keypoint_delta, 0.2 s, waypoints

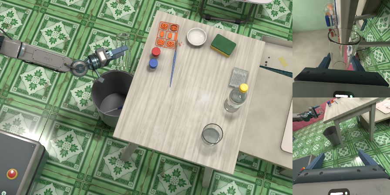R -63 1655 68, 19 55 81, 90 24 -37, 110. L -32 1664 808, 89 10 45, -18 98 13, 61. Camera 2194, 4 94 34, 100 -4 0

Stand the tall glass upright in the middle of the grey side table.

R500500500500500500500500500 L515450493507494482494521511
